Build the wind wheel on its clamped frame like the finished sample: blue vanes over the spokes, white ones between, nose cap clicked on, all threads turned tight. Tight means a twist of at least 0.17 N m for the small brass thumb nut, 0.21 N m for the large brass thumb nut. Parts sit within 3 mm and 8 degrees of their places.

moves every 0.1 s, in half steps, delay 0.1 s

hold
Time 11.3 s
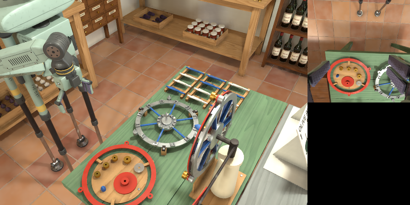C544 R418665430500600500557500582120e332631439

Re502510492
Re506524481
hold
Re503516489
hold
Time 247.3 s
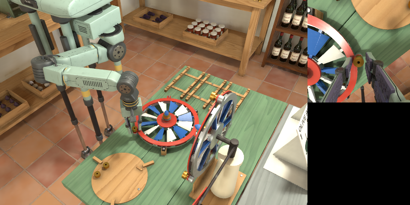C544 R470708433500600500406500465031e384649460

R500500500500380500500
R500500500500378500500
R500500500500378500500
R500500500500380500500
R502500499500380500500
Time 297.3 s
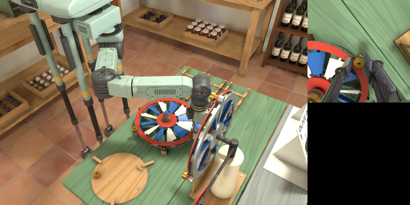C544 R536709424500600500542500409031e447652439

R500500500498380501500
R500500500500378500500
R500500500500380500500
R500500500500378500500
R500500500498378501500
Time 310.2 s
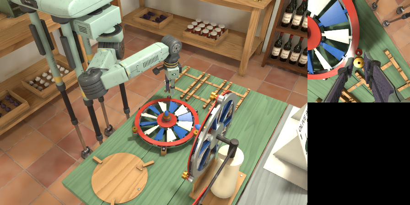C544 R512702486500600500477500597023e435651439

R489508497
R490510498
R492510498
R495510498
R499508498
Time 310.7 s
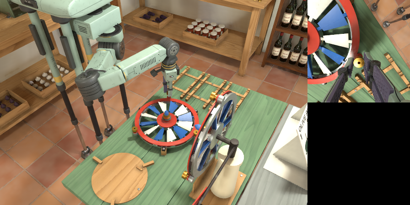C544 R510705485500600500477500597023e433653439

R500510500
R500512500
R498512501
R500508500
hold
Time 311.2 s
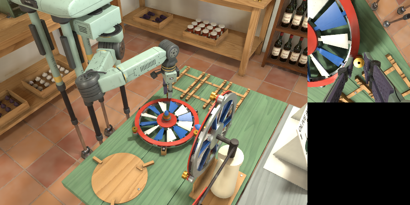C544 R510707485500600500477500597023e433654439

hold
R498502501500534500500
R498502501500572500500
R498502501500602500500
R498502501500616500500
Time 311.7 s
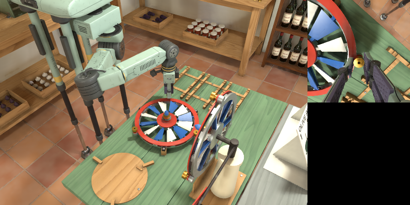C544 R510707485500600500509500600023e432652440

R498502501500624500500e493450513
R498500501501626502500
R499500503501630502500
R499500503500628500500
R499500503500628500500e501484506
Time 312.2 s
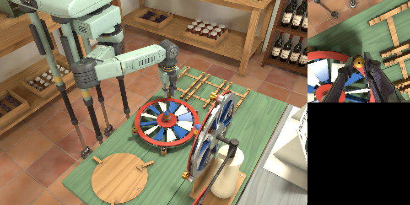C544 R510707486500600500597500526023e430638443

R499500503500628500500e502492504
R501500502500628500500e503508496
R501500502500626500500e503496501
R501500502500628500500e501504497
R501500502500626500500e500498500
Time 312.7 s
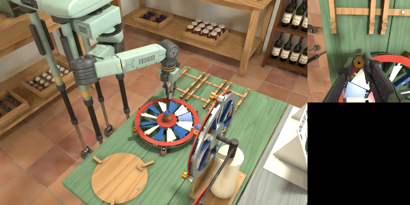C544 R510707486500600500565500424023e431638443

R501500502500628500500e503508496
R500500500500626500500e500500500
R500500500500626500500e497498499
R500500500500628500500e498498501
R500500500500630500500e499502498
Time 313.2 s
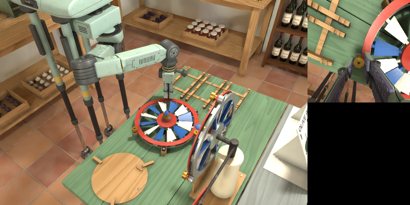C544 R510707486500600500470500404023e431638443

R500500500500626500500e499504498
R500500500500628500500e499492503
R500500500500624500500e500502500
R499500498500616500500e499496503
R499500498500598500500e497502499
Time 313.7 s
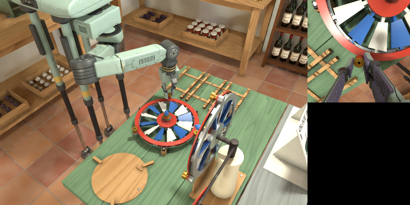C544 R510708485500600501400500493023e431638443

R500500500500568500500e502514495
R500500500500544500510
R500500500500520500508
Re500502500
R500500500
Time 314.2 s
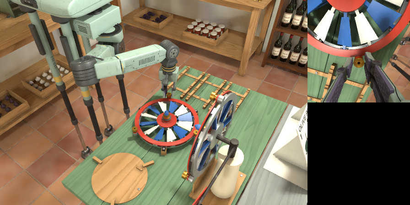C544 R510708485500600500404500529031e431639443

R500500500500494500500
R500500500500466500500
R500500500500432500500
R500500500500402500500
R500500500500388500500e507544487
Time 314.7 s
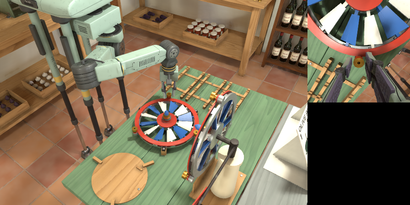C544 R510708485500600501400500497031e431642442

R500500500500382500500
R500500500500380500500
R500500500500378500500
R501500502499380498500
R501500502500378500500e507542492
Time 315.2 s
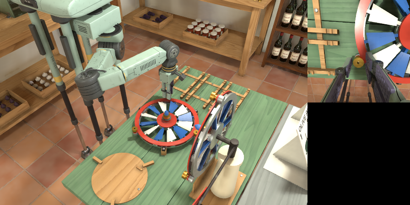C544 R510707485500600500462500407031e433654439

R498500501500378500500
R500500500500378500500
R500500500498380501500e499496498
R500500500498380501500
R500500500500378500500e502508499
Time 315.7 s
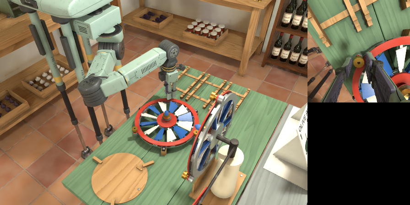C544 R510707485500600500564500423031e434659438

R500502500500380500500e496494500
R500502500500382500500
R498500501500380500500
R500500500500380500500e498496501
R502500499500380500500e496482502
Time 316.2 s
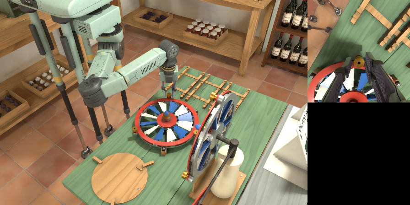C544 R510708486500600500598500519031e434660438

R500498500500380500500
R500500500500378500500e500502500
R500500500500378500500e498492501
R500500500498380501500
R500500500500382500500
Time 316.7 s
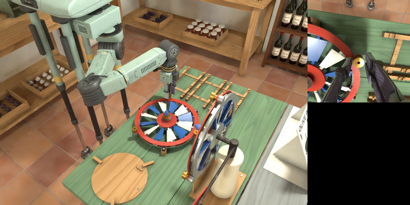C544 R510707486500600500531500595031e434659438

R500500500500402500500
R500500500500432500482
R500500500498462501500
R500500500500484500500
R500500500
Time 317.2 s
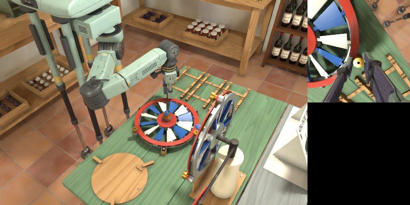C544 R510708485500600500477500597024e435663438

hold
hold
hold
hold
R501500502500536500500
R501500502500574500500
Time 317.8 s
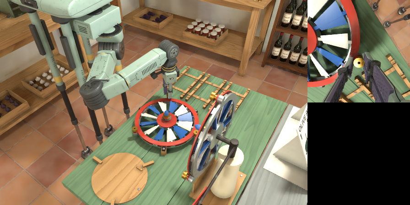C544 R510708485500600500484500599023e435663438

R501500502500604500500
R501500502500618500500
R501500502500626500500
R501500502500626500500
R501500502500628500500
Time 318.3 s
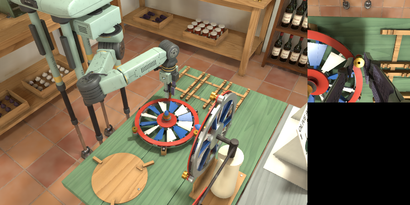C544 R510708486500600500576500565023e433654439

R500500500500626500500
R500500500500626500500
R500500500500628500500
R500500500500628500500
R500500500500626500500
